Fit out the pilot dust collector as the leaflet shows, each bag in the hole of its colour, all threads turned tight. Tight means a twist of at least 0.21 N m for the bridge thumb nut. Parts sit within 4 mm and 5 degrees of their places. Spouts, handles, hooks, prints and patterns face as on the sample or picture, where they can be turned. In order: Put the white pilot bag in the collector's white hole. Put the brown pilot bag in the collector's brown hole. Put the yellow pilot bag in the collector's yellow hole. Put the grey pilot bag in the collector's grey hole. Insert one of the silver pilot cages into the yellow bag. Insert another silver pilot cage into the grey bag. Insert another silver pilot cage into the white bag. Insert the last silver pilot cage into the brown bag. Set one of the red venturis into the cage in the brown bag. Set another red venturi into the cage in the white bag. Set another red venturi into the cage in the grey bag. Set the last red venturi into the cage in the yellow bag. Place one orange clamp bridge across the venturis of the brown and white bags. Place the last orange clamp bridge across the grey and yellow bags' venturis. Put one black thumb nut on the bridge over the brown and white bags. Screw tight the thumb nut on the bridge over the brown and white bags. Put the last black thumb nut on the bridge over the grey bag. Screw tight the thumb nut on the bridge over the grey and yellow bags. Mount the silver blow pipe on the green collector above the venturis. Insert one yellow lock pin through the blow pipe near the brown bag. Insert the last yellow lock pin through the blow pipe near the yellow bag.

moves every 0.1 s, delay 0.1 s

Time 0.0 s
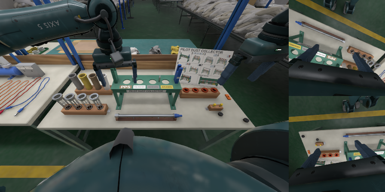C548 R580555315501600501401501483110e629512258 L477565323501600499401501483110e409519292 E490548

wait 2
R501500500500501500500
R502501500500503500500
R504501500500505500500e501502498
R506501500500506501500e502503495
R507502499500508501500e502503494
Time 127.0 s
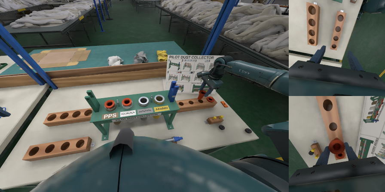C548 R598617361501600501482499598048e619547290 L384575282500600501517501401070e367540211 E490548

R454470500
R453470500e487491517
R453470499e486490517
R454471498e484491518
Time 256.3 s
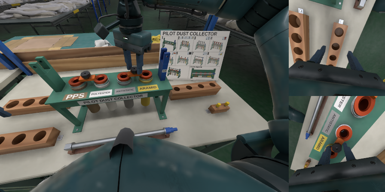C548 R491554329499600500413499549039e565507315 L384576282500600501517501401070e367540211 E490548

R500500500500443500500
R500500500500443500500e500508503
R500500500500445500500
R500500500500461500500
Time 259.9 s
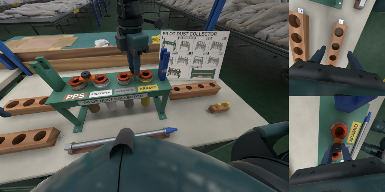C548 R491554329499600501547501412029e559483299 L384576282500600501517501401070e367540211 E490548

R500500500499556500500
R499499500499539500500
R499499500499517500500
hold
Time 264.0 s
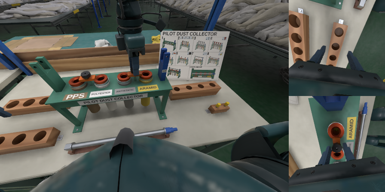C548 R491554329500600500539500408039e558481297 L384576282500600501517501401070e367540211 E490548

R500500500500447500500
R501500501500455501500
R500500500500474501500
R500500500
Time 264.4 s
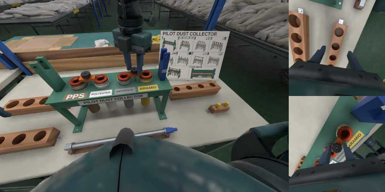C548 R492554329499600500588501452039e561487302 L384576282500600501517501401070e367540211 E490548

hold
R500500500500501500482
hold
hold
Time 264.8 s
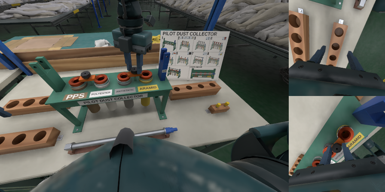C548 R491554329499600500589501454030e562487303 L384576282500600501517501401070e367540211 E490548

hold
R500500500500505499500
R500500500500517499500
R500500499500529500500
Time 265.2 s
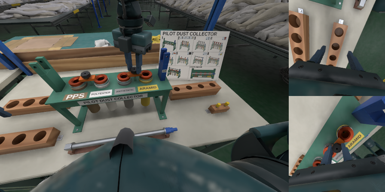C548 R491554329499600500586501450029e562487303 L384576282500600501517501401070e367540211 E490548

R500500499500534500500
R500500500500530500500
R500500500500518500500
hold
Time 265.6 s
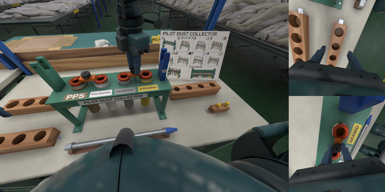C548 R492554329499600501560501420029e560484300 L384576282500600501517501401070e367540211 E490548

hold
R500500500499502500513 L507496499500500500476
R500499500 L517492499
R500492500500501500500 L531490499
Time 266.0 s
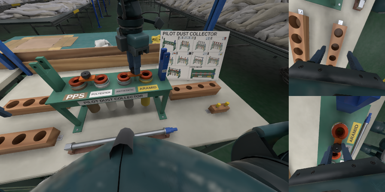C548 R492554329499600501558501419034e560484300 L386575282500600501517501401064e367540211 E490548

R501485500500499500500 L542491498
R508484496 L549492497
R517488491e517491489 L552494497
R530492483 L554494498
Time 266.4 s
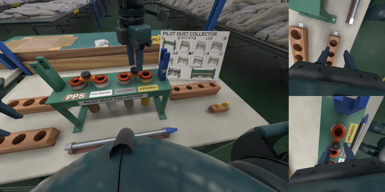C548 R494549328499600500558501419042e562483298 L404571281500600501517501401046e367536217 E490548

R541495477 L553495498
R548498475 L554497498e505474540
R549500475e553507482 L554498499e509470544
R551502477e556518486 L554500501
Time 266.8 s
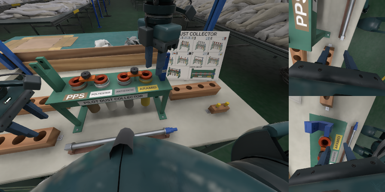C548 R511547319498600501558501419042e578480291 L426570280500600500517500401046e367528232 E490548

R552505480e557528490 L554503502
R553509486e554533489 L553507504
R553514491e552540489 L552513505
R553519498e547543486 L551519507
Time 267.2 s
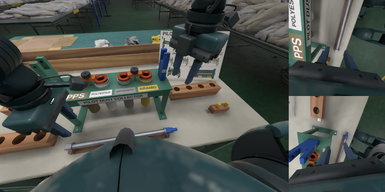C548 R533550311498600501558502419042e602490285 L448572281500600500517500401046e376515254 E490548

R551522504 L548524507
R550523508 L546529505
R550524509500499499500 L544532503500500499500
R550524510 L538535502
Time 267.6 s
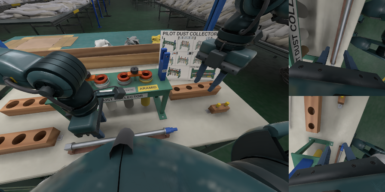C548 R555559313498600500558501419042e620508278 L468582282500600499517499401046e393510277 E490548

R550523509 L530536501
R551521508 L518531501
R551521508 L508522501
R549520507 L502511501
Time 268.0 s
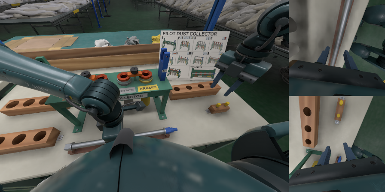C548 R576569316499600500559501419042e630528268 L479596282500600499517499401046e407516290 E490548

R547518506 L501504500
R537514505
R525509504 L500500500
R513504502
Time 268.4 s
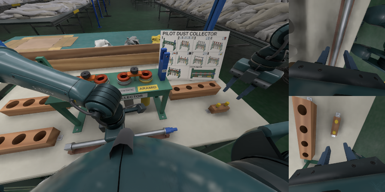C548 R593576318499600500559501419042e633541258 L479598282501600499517499401046e408518291 E490548

hold
hold
hold
hold
L500507500
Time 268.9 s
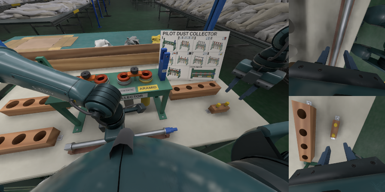C548 R595576319500600500559500419042e633543257 L479598283501600499517499401046e408518291 E490548

L500514500e503504503
Re501496500 L500519499
L500519500
L500517500
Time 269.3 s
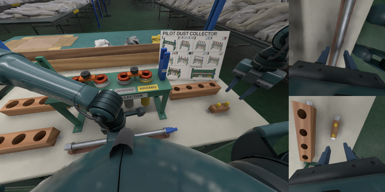C548 R595576319500600500559500419042e633542257 L479603282501600499517499401046e409520292 E490548

L500514500
L500508499
hold
L500500500
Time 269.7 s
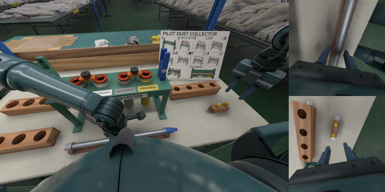C548 R595576319500600500559500419042e633542257 L479608282501600499517499401046e411524294 E490548

L500500500500500500466
hold
L500500500
hold
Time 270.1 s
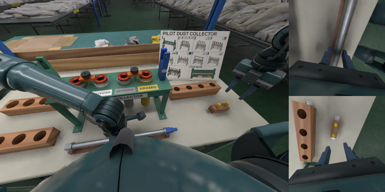C548 R595576319500600500559500419042e633542257 L479608282501600499517499401029e411524294 E490548

hold
hold
L500498500
L500491501500500500491
L500480502
